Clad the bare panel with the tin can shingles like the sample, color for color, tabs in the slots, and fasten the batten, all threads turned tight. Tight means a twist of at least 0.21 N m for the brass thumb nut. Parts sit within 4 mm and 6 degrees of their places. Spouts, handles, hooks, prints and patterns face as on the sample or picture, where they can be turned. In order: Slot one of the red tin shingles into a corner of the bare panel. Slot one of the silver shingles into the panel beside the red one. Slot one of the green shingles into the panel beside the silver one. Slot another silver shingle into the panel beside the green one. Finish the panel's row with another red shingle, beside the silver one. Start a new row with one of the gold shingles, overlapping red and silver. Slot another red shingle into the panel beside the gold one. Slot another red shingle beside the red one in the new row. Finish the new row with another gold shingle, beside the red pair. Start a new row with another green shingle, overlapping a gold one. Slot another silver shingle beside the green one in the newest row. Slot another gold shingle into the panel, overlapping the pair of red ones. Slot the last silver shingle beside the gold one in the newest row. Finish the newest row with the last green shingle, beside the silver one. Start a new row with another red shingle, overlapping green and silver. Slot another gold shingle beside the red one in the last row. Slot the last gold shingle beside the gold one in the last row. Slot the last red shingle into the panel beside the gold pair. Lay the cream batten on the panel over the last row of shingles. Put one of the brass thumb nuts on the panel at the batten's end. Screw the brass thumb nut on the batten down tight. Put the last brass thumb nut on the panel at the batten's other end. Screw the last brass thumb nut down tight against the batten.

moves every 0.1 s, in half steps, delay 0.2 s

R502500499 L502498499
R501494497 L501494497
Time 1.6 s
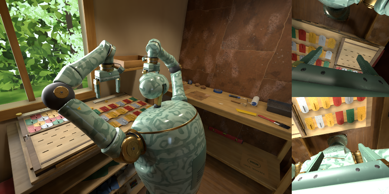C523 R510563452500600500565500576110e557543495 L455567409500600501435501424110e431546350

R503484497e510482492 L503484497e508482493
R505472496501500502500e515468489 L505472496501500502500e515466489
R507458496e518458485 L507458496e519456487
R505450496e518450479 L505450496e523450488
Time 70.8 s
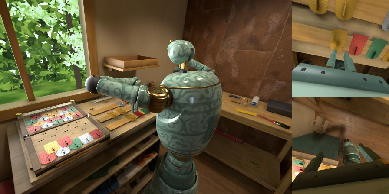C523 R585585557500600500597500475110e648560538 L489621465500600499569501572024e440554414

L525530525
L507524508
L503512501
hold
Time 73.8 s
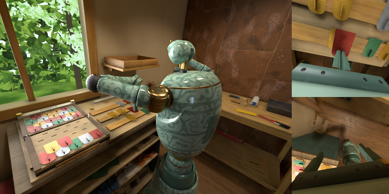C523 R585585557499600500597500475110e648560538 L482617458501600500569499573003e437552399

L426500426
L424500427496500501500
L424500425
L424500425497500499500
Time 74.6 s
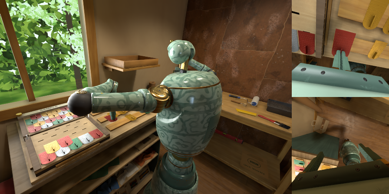C523 R585585557499600500597501475110e648560538 L449618425503600499569499573003e447558352

L422500425
L424500425
L424500425497500499500
L424502427
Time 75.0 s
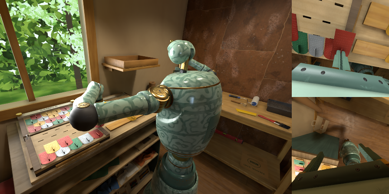C523 R585585557499600500597500475110e648560538 L432617409503600498569499573003e455563341

L428502432
L449512450496500501500
L474520473
L490518489
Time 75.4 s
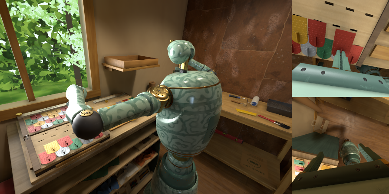C523 R585585557499600500597500475110e648560538 L417618394504600498569499573003e458564337

L497512497
L499506498
hold
L500500500
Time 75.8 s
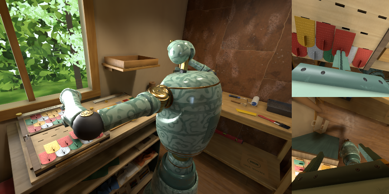C523 R585585557499600500597500475110e648560538 L415622392503600497569500573003e458564337

hold
hold
L497502503
L494504506502500499500
L495508504
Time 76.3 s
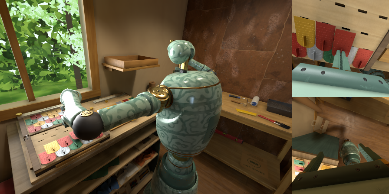C523 R585585557499600500597500475110e648560538 L415622392503600497569500573003e457564338

L500510500
L502512499
L502514499
L500512500
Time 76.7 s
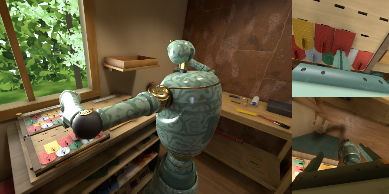C523 R585585557499600500597500475110e648560538 L414624393504600497569499573003e457564338

L500508500
hold
hold
hold
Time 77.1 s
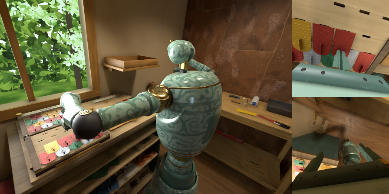C523 R585585557499600500597500475110e648560538 L414626393503600497569500573003e457564338

hold
L500500500500500500521
hold
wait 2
L501492497
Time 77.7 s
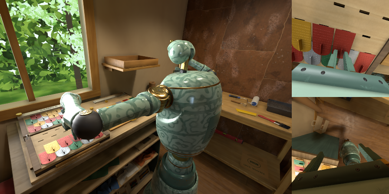C523 R585585557499600500597500475110e648560538 L414626393503600498569499573024e457564338

L502478499
L506470513
L517472537
L530480562501500502500
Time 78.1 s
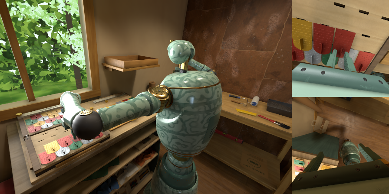C523 R585585557499600500597500475110e648560538 L414623393503600498569499573024e457564338

L538492582
L544498593
L545500595503500501500
L547500594e463482559
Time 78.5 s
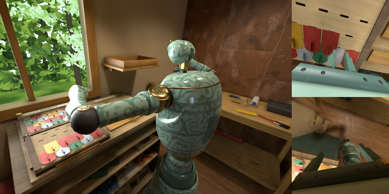C523 R585585557500600500597500475110e648560538 L421620408502600497569500573024e450561346

L547500596
L546498596503500501500
L546500598
L546500596503500501500
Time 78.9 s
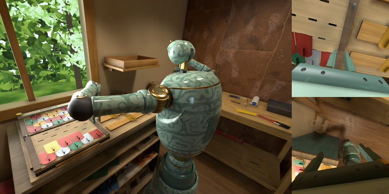C523 R585585557500600500597500475110e648560538 L431620429501600498569500573024e442558362

L545500595
L545502595503500501500
L544504593
L535514572e496502575
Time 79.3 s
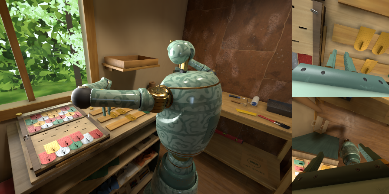C523 R585585557500600500597500475110e648560538 L441620451501600499569501573024e437557382

L517526538
L506528513503500501500
L501516502
L500506500
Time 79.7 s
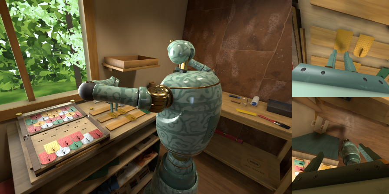C523 R585585557499600500597500475110e648560538 L447624464500600499569501573024e436559394

L500504500
hold
hold
hold
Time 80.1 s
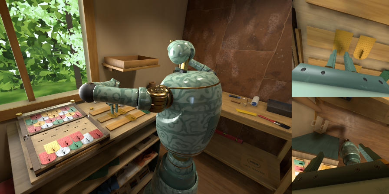C523 R585585557499600500597500475110e648560538 L448626464500600500569500572024e436560394

hold
L501514497
L501526496
L499524498
L500516500
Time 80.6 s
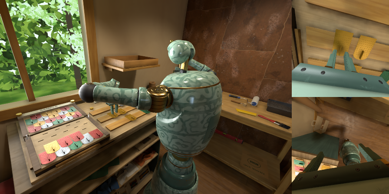C523 R585585557499600500597500475110e648560538 L448629464500600500569500572024e436561394

L502508499
hold
hold
L499498498500500500476
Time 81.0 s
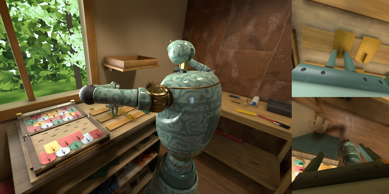C523 R585585557499600500597500475110e648560538 L447632464500600500569500572024e436562394

hold
L502500499
hold
L502496499
